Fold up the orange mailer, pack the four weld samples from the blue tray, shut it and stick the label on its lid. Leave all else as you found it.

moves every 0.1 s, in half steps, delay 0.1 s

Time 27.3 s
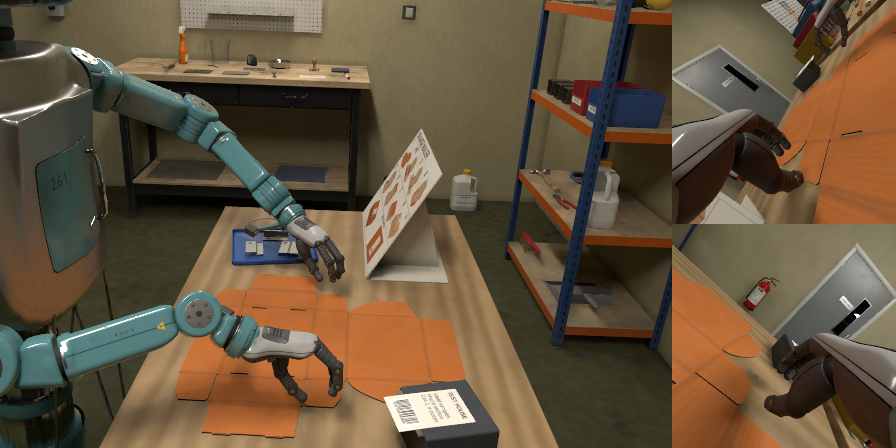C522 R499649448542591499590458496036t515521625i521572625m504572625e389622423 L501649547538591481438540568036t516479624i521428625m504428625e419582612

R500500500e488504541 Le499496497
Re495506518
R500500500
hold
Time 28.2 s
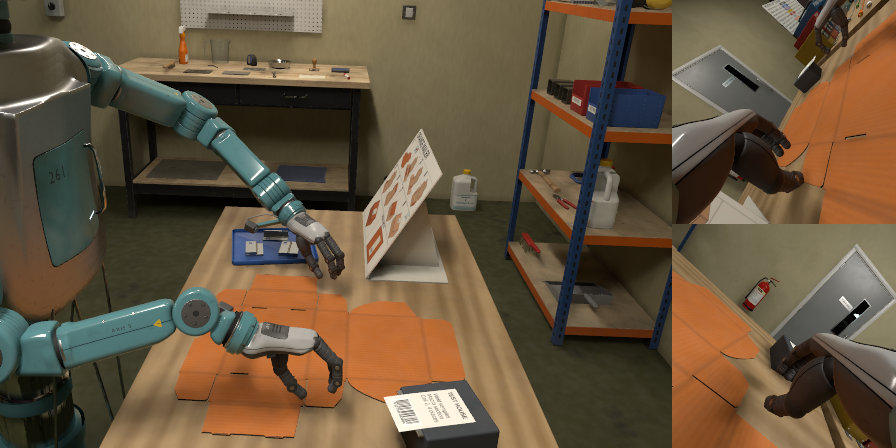C522 R499649448542591499591458496036t515521625i521572625m504572625e387623429 L501649547538591481438540568041t515484626i520420627m504435621e419582611

Lt500525499i495477498m502522458
Lt500520497i496483497m501508470
Lm501500484
Lm500500492
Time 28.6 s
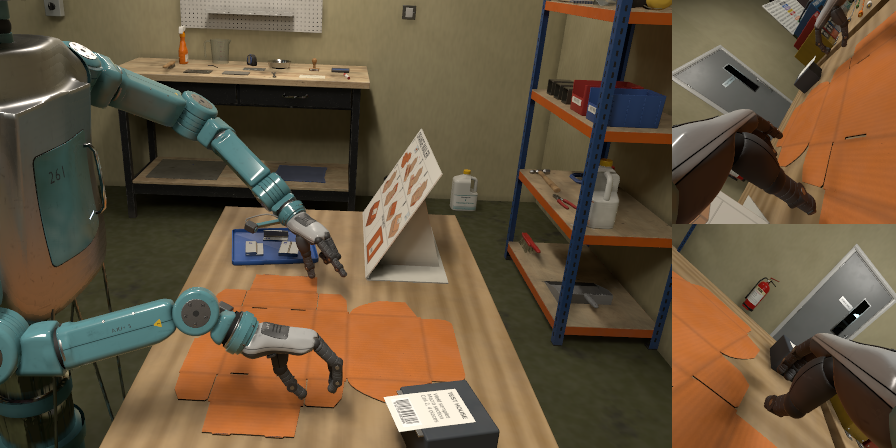C522 R499649448542591499591458496036t515521625i521572625m504572625e387623429 L501649547538591481438540568070t515510624i515396624m506455579e419582611

hold
Lm500501498
Rt500497500i499505501m500496498
Rt500487501i498516502m500483487
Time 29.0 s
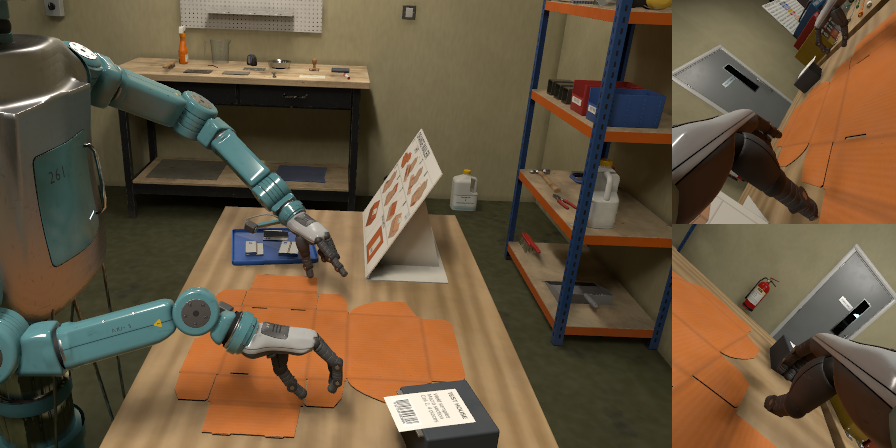C522 R499649448542591499591458496037t515520625i521573625m504571625e387623429 L501649547538591481438540568071t515512623i515396624m506456574e419582611

Rt500476501i496523501m501474469
Rt500472498i495527497m502477460
Rt500479497m502489467
Rm501497483
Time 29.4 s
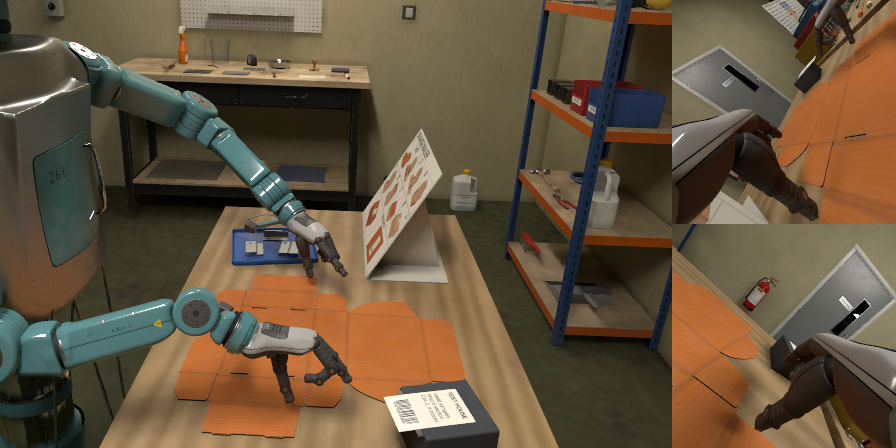C522 R499649448542591499591458496066t515492624i516603625m506543584e387623429 L501649547538591481438540568071t515512623i515396624m506456574e419582611

Rm500499493
Rm500500495
Rt501500500i500498501 Lt500497501i500502501
R491500508499498502500t501506502i500488502 L495496488t500490501i500507501
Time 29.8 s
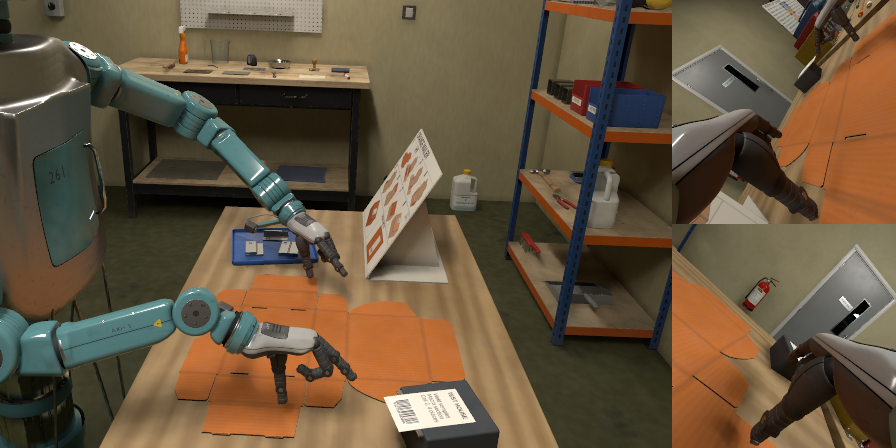C522 R499649448542591499591458496072t515488623i515605624m506543575e387623429 L501649547538591481438540568070t515512623i515396624m506456574e419582611

R474502522500498504500t500511501i500483498e488500489 L489492471502502501500t500485501i500512501
R454504536500496509500t500515501e477502487 L484488459502506501500t500487499i500512498
R439506546499494511500t500511499i500490490e469506498 L484488456503506502500t500490494i500511492
R433506554499494511500t500509494i501490484e465508505 L483498453507510504500t500490488i500512485
